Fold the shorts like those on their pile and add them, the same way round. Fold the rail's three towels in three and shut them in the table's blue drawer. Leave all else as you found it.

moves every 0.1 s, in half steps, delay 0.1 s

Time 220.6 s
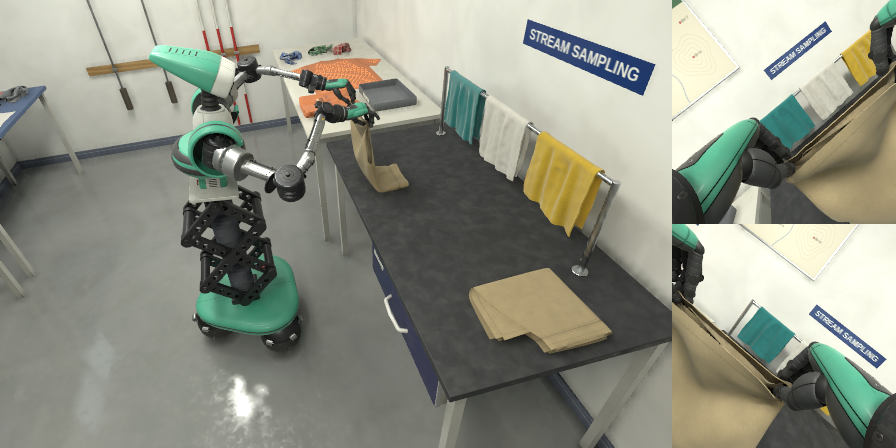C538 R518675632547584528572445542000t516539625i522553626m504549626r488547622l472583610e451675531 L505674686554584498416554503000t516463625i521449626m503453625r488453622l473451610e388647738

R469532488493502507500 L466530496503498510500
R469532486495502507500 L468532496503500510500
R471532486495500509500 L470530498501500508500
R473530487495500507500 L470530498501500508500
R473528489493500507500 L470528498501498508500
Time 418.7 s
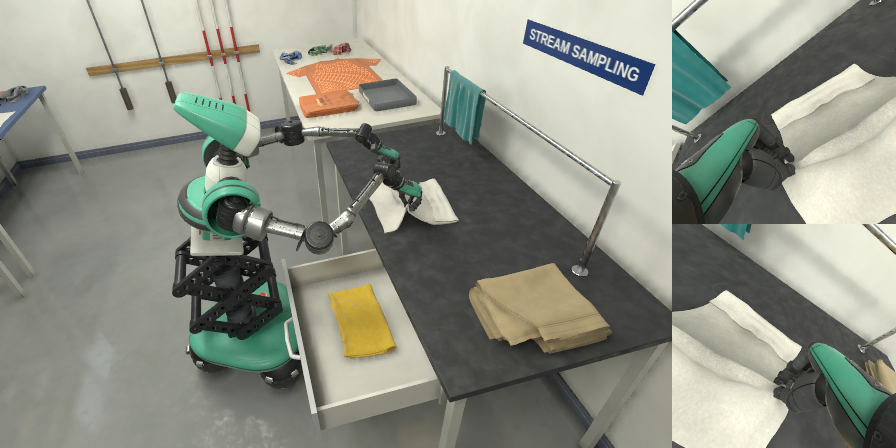C538 R554730570499599511598499521000t515537625i522551626m505553624r488547622l473549609e472711504 L543730623503599490401502484000t516465625i521449626m503451623r488453622l472451609e440692660

hold
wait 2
R500486500500498498500 L498486500
R498470500 L498470500500498498500e498480502
R498456500500498496500 L498456498500498496500
R496454500501500494500 L496452500500498496500
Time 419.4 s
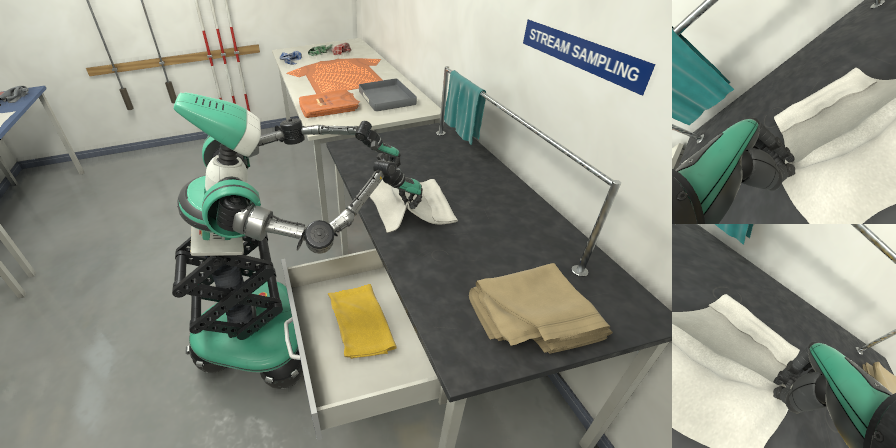C538 R554727570500599511598498522000t515537625i522551626m505553624r488547622l473549609e472710504 L543726623504599490401503484000t515465625i521449626m503451623r488453622l472451609e440691660

R496452500501500494500 L494450499500498496500
R496446498500498496500 L494446499501498494500
R494440499500498496500 L492442497501500494500
R492436499503498494500 L488438499503498494500
R490436499503498492500e505474493 L486434498503498494500
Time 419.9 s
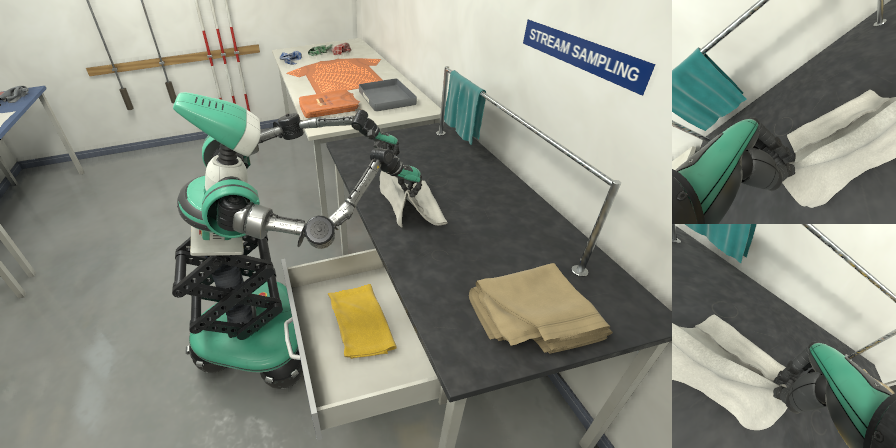C538 R553713570505599512597493523000t515537625i522551626m505553624r488547622l473549609e473705504 L542712623509599491402507482000t515465625i521449626m503451623r488453622l472451609e439685661

R490434497501498492500 L486432496501498494500e493468505
R488434497501498492500 L486432496501498494500
R486430498501498492500 L484430496501498492500
R484426498501498494500 L478428497501496492500
R480422498503498494500 L474422495501496492500
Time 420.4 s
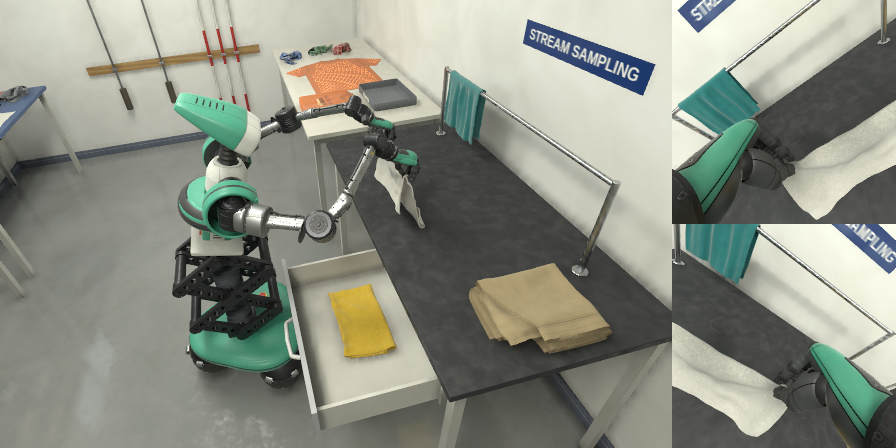C538 R551695569511598513596486524000t515537625i522551626m505553624r488547622l473549609e474699503 L539695622516598492403514480000t515464624i521449626m503451623r488453622l472451609e437678662

R474418497503498492500 L470416494503496494500
R468416494503498492500 L465414494503498494500e483460504
R463416491501498492500 L459416491501498492500e481458508
R459422493501500492500 L455422492501498492500
R455436492501500492500 L451436490501496492500
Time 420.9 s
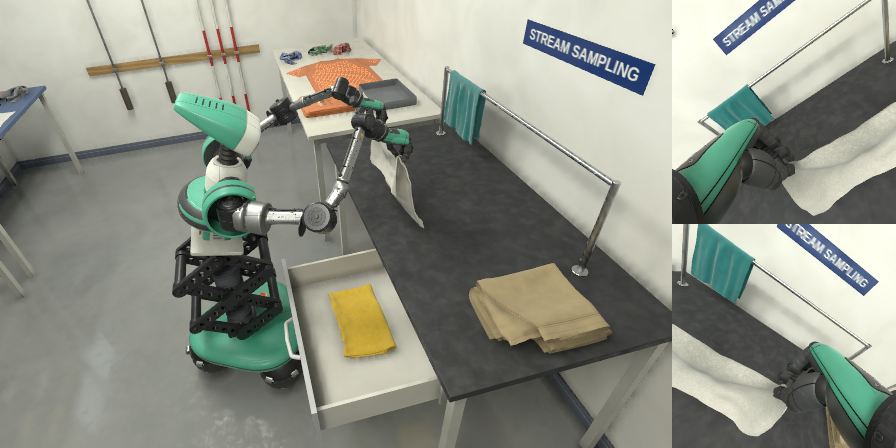C538 R543674568518597515594479525000t515537625i522551626m505553624r488547622l473549609e475690503 L530673620523597494405521478000t515464624i521449626m503451623r488453622l472451609e433669664

R455452490503498494500 L451452490501496494500
R455472490502498496500 L451472490502498496500
R455486490500498496500 L451488490502500498500
R453496490 L451496488500500498500
R451500490 L451500488
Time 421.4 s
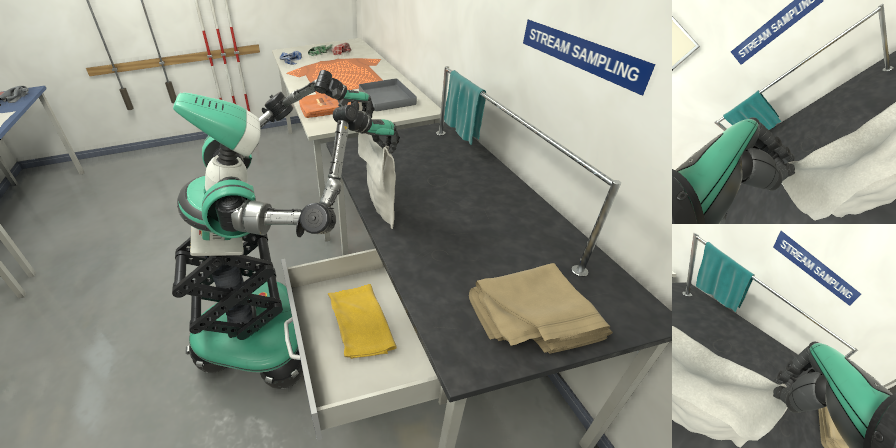C538 R532665566523596517593473526000t515538624i522552626m505553624r488547622l473549609e474688500 L517665618528596496406526476000t515464624i522449626m503451623r488453622l472451609e428665668

R449504488e493504475 L449502488
R447504488 L447504490e479496520
R447504488 L447504488e480494518
R449506490 L447506488
R451508490e489500473 L451508488
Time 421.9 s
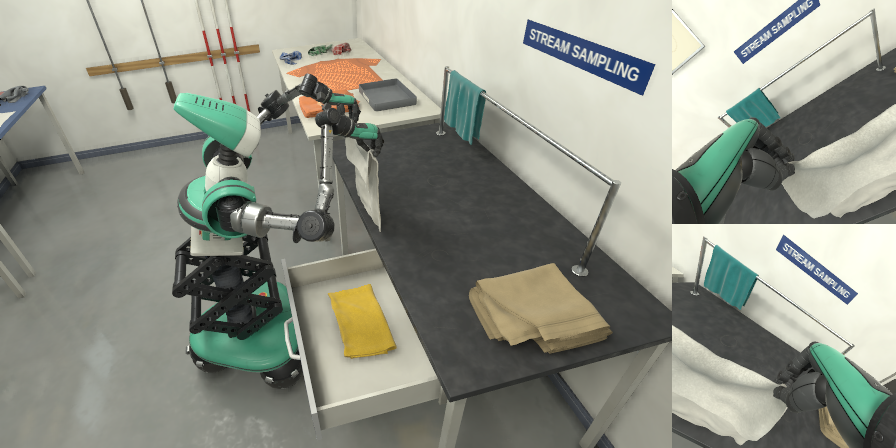C538 R518666563523596517593473526000t515538624i522552626m505553624r488547622l473549609e472690493 L504666615528596496407526476000t515464624i522449626m503451623r488453622l472451609e423665673

R451510490e484492462 L453512488
R453510488e483486462 L455512488
R457512489e482488464 L457512491
R463512491e484492470 L463512491
R466510494e485492474 L469510492
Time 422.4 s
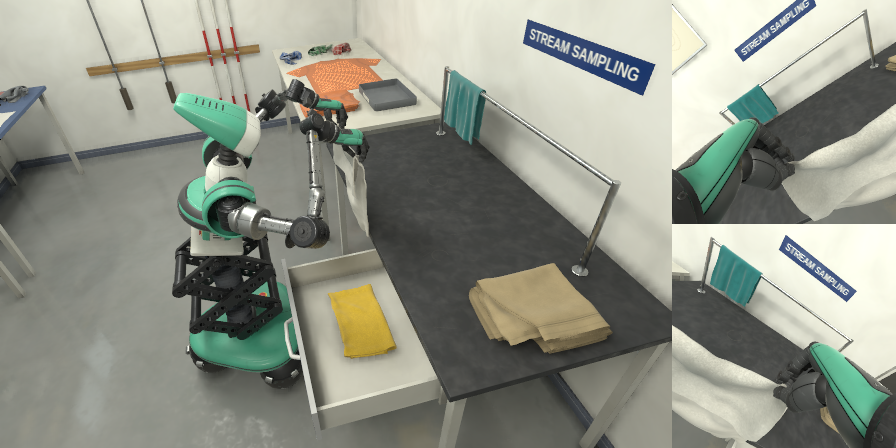C538 R506669560523596517593473526000t515538624i522552626m505553624r488547622l473549609e468689484 L492669612528596496407526476000t515464624i522449626m503451623r488453622l472451609e420666677

R478506495e490494483 L480506496
R492504497
hold
hold
hold
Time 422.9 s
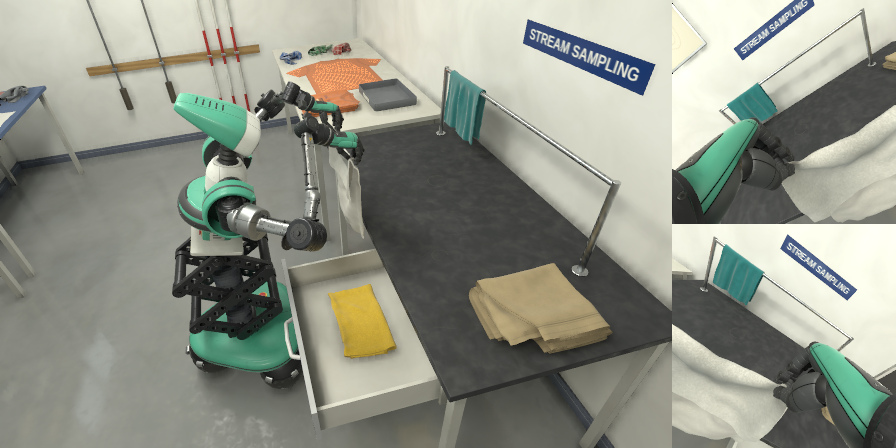C538 R503671559522596517593474526000t515538624i522552626m505553624r488547622l473549609e466688481 L489670612528596496406526476000t515464624i522449626m503451623r488453622l472451609e418666678

hold
hold
hold
hold
hold
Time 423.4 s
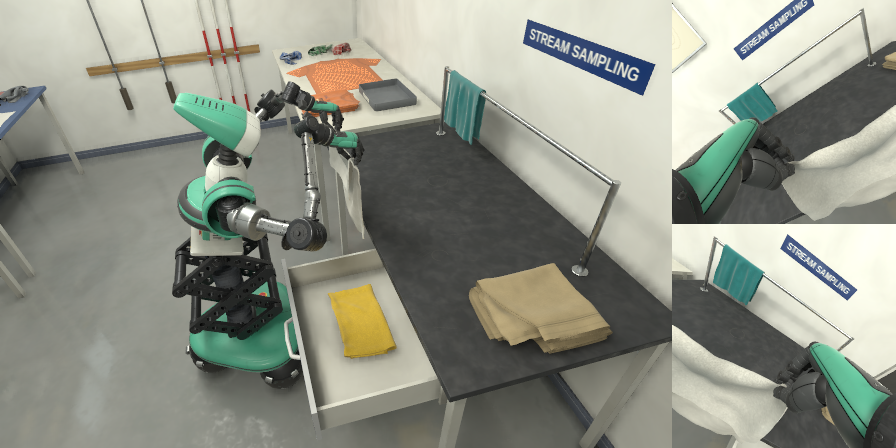C538 R503671559522596517593474526000t515538624i522552626m505553624r488547622l473549609e466688481 L489670612528596496406526476000t515464624i522449626m503451623r488453622l472451609e418666678

hold
hold
hold
hold
hold
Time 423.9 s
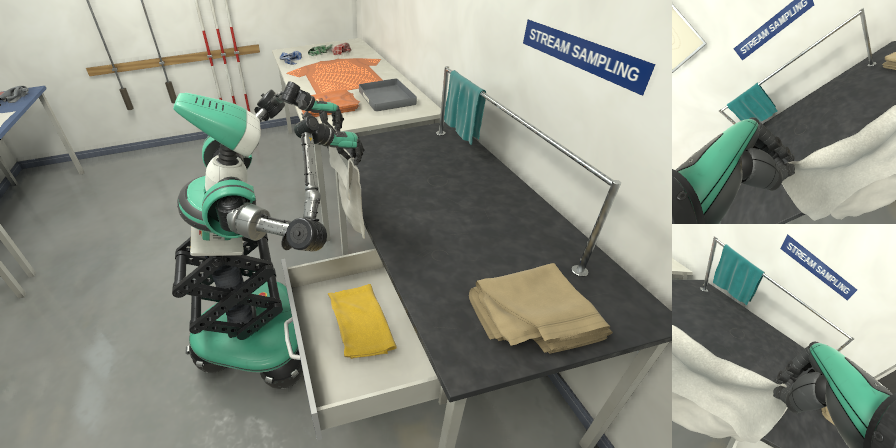C538 R503671559522596517593474526000t515538624i522552626m505553624r488547622l473549609e466688481 L489670612528596496406526476000t515464624i522449626m503451623r488453622l472451609e418666678

hold
hold
hold
hold
hold
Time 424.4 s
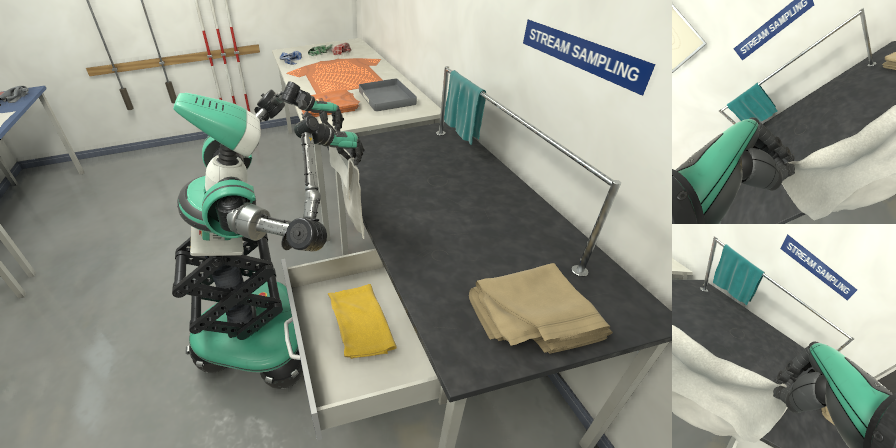C538 R503671559522596517593474526000t515538624i522552626m505553624r488547622l473549609e466688481 L489670612528596496406526476000t515464624i522449626m503451623r488453622l472451609e418666678

hold
hold
hold
hold
hold
